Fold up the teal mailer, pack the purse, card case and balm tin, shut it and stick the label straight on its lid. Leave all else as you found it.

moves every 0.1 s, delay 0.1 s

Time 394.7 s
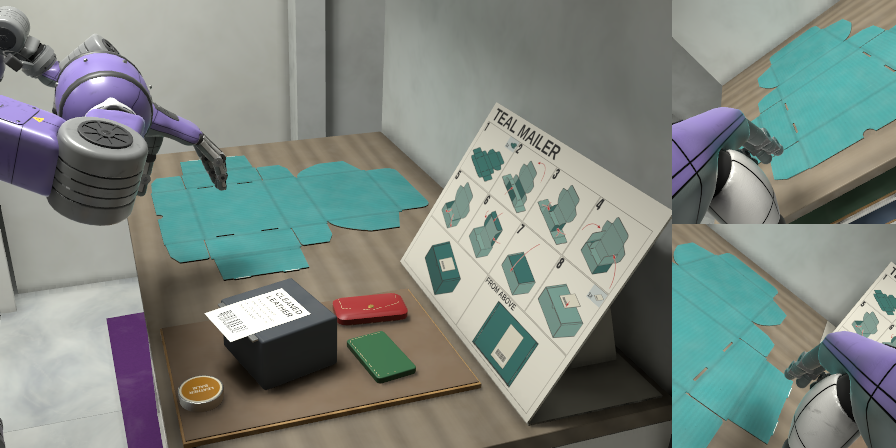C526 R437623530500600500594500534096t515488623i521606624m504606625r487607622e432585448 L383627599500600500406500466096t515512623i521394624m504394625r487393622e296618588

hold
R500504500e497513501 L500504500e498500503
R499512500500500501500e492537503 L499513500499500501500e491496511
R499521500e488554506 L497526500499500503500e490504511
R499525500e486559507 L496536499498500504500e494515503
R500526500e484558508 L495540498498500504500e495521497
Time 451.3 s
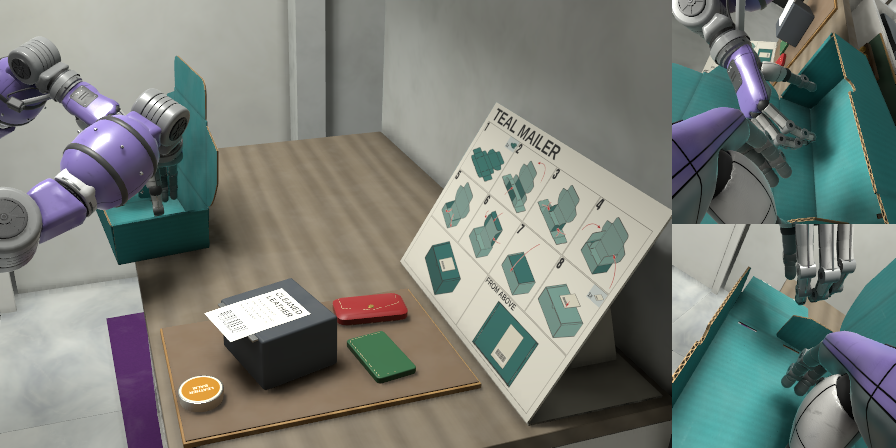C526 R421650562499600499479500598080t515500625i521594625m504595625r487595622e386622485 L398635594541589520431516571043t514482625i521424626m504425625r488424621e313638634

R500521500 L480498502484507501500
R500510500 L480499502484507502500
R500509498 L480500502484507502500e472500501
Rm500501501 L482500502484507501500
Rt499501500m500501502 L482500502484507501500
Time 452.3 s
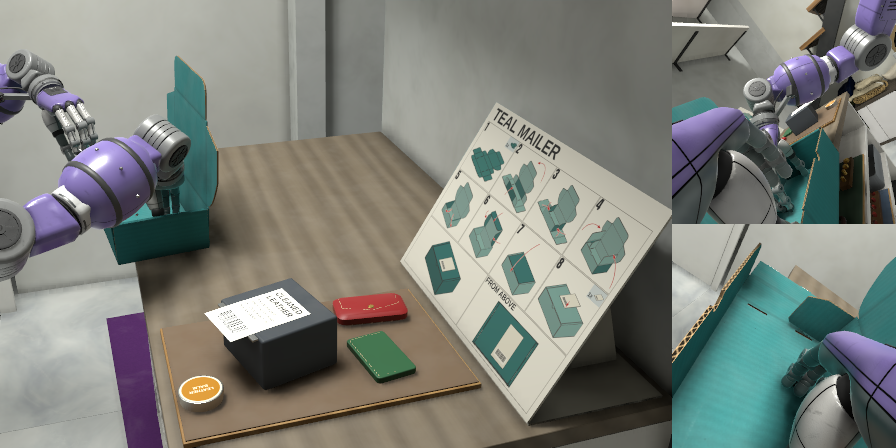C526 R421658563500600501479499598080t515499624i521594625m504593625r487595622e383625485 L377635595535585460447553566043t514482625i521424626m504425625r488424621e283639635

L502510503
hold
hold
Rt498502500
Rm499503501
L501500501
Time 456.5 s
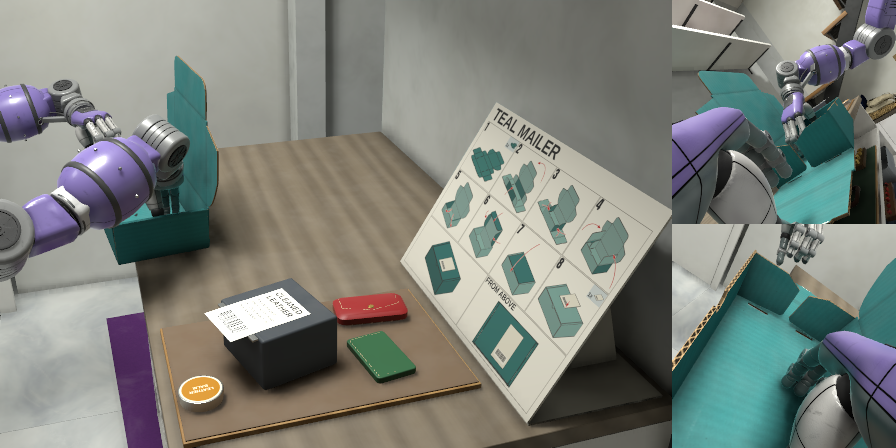C526 R421658563501600501479499598080t515499624i521594625m504594625r487595622e383625485 L380655629540575448454566559043t515482625i521424626m504425625r488424621e290639636

L513509475
L513487475
L508467485501501501500
L505456489500502500500
L504456485500503500500
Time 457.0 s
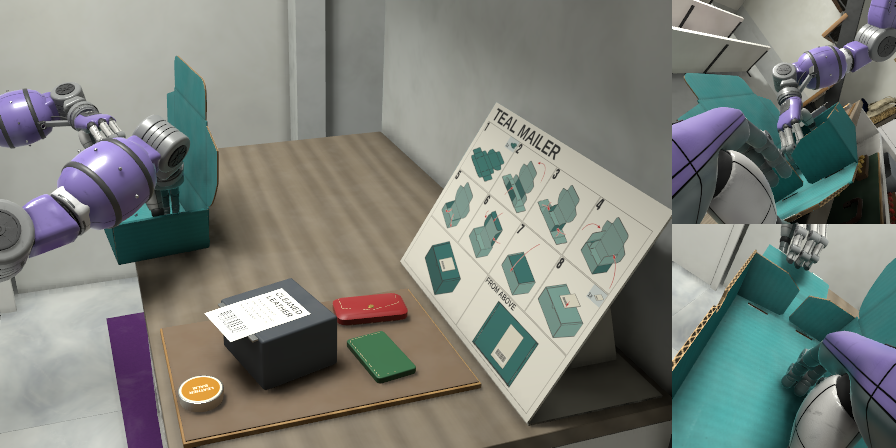C526 R421658563501600501479499598080t515500624i521594625m504594625r487595622e383625485 L385649619540575447455567560044t515483625i521424626m504425625r488424621e292641633

Rm498505502 L509458479500503500500t501499499
L518463476499503500500t501498499
L524470473499503500500
L526477470499504500500t500497500
L527483466500504500500t500497500
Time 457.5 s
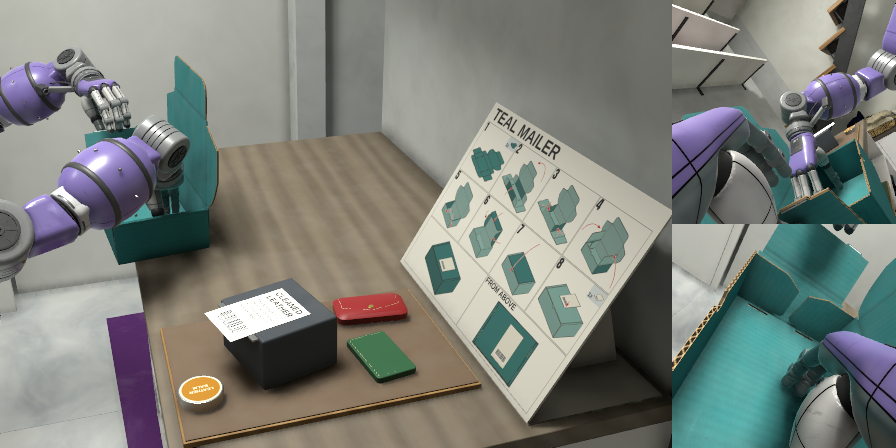C526 R421658563501600502479499598080t515499624i521594625m504594625r487595622e383625484 L391630608537575445458567562044t516484624i521424626m504425625r488424621e300638637

Rm499506501 L525489464500503500500
L518493471499503499500
L508498487t499497500
L499502506501500501500
L490506526504500503500
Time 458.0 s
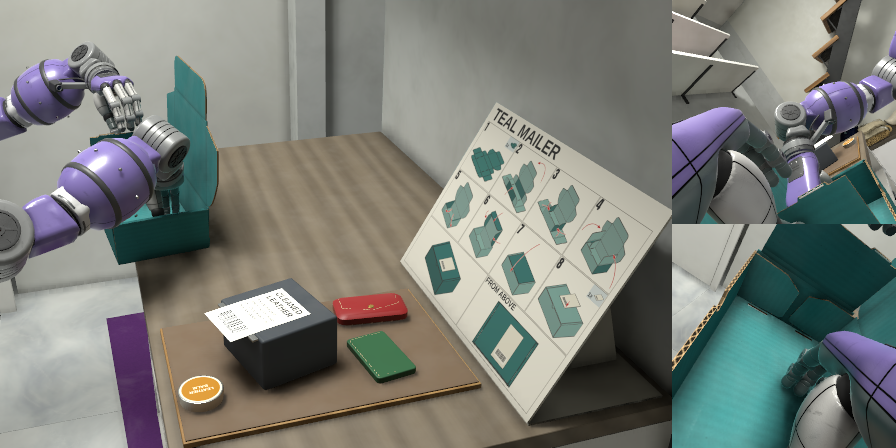C526 R421658563501600502479499598080t515500624i521594625m504594625r487595622e383625484 L401624592534574442462567564043t515482624i521424626m504425625r488424621e314638634

Rt499503501 L486512537506500504500
L486518537507500504500t500500501
L486516537507500504500t500501500
L487507539506500504500t500501500
R500510499 L487502541506500504500t500501500
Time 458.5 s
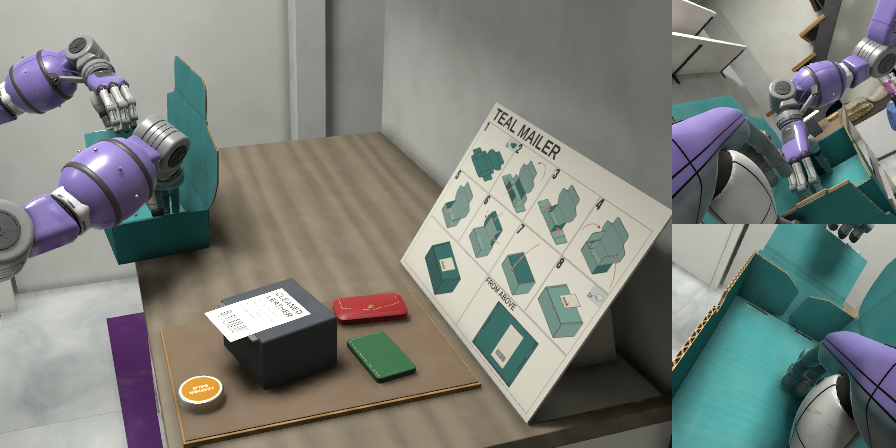C526 R421658563501600501479499598079t515500625i521594625m504594625r487595622e383625485 L393631612529583452458556571041t515481625i521424626m504425625r488424621e307633642

L486503543505500503500t500501500
Rt499503500 L486510542503500502500
L487518541
L490518531
Rt499502500 L496510514
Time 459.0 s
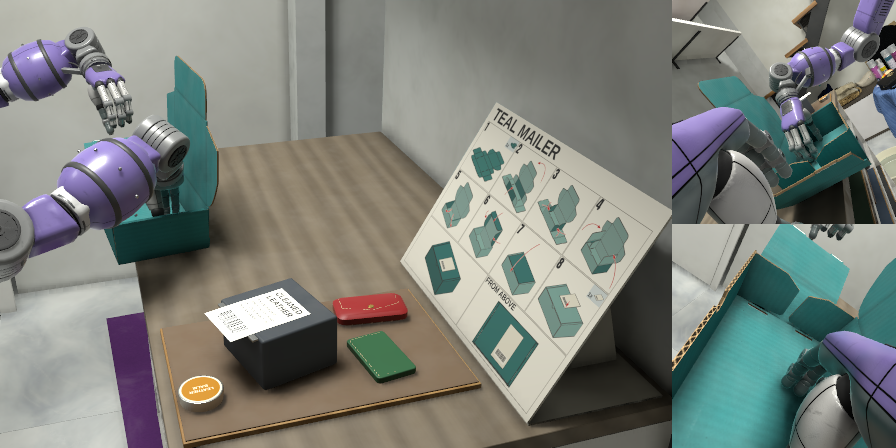C526 R421658563501600501479499598079t515500625i521594625m504594625r487595622e383625485 L385636635526586457456551574042t515482624i521424626m504425625r488424621e302627648

hold
Rm499505500 L501500500
hold
L502512497t500495500i500505500m500505500r500504500
L504532492t501490499i500506499m500502500r500505500
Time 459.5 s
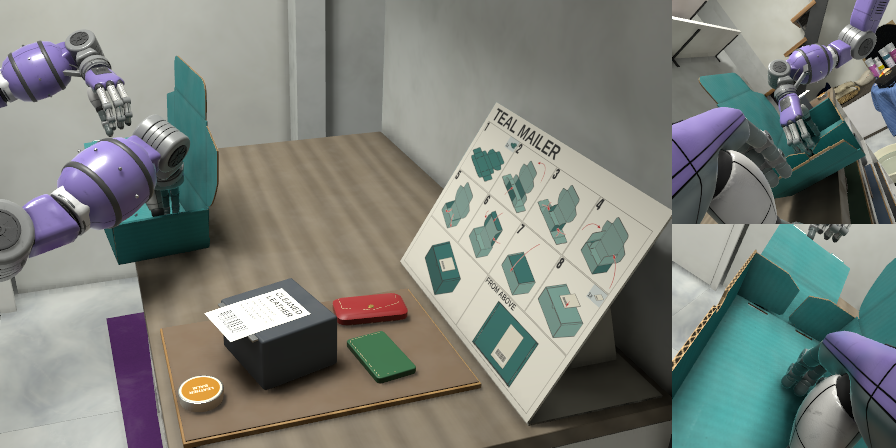C526 R421658563501600501479499598080t515500624i521594625m504594625r487595622e383625485 L385637637526586457456550574042t515482624i521424626m504425625r488424621e301626648

L508532485500501501500t500498500i500502500r500501500
L513512476500504501500t501495499i500504500m500502500r500502500
L516491470500506500500t501485496i500510498m500506499
Rm499505501 L517482468500506500500t500499500i500502500m500501500
L518481467500506500500t499506501i500497500m500499500
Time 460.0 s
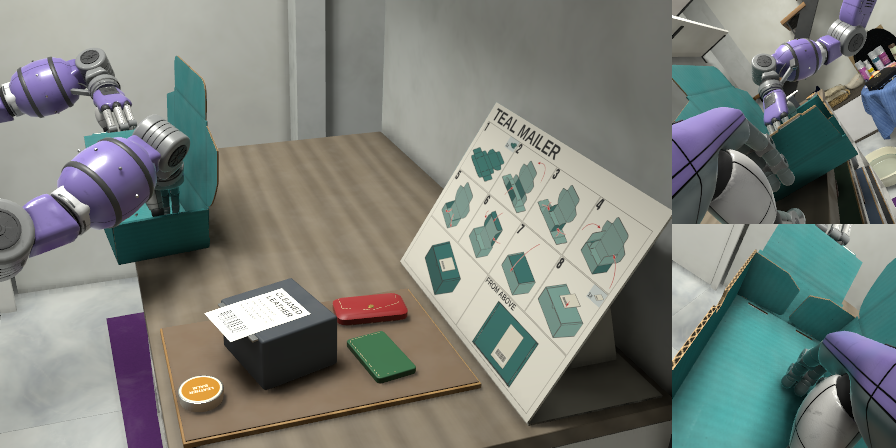C526 R421658563501600501479499598080t515500624i521594625m504594625r487595622e383625485 L390644624522587455461550577019t516468622i521435624m504431625r488429621e305631644

Rm499505502 L517485468500505500500m500498501
L516489468500503500500
L515493469500502500500
L514497472
Rt499502500m498505501 L512502477501500500500m500499500
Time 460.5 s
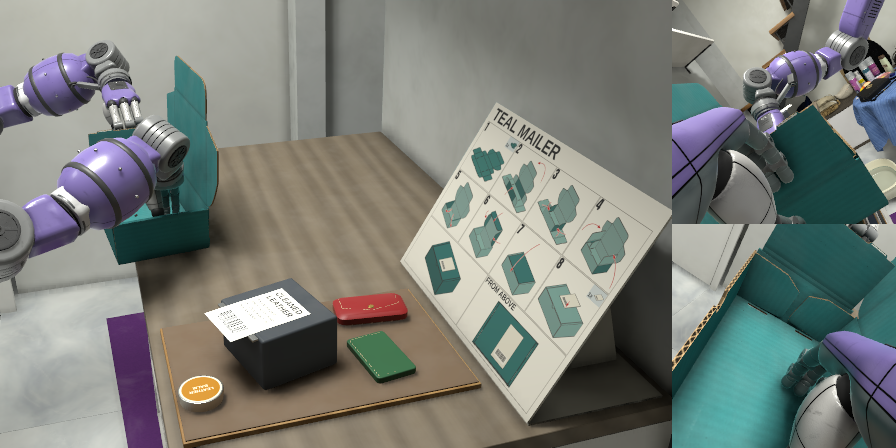C526 R421658563501600501479499598080t515500624i521594625m504594625r487595622e383625484 L397637608519587454466549580031t515477624i521430625m504430625r488429621e315632640

L510505481505500502500
L508507483511500505500m499498500
L507509486515500507500
L506512489517500508500i501498501
Rm499505501 L505515492517500508500i501497501m500497501
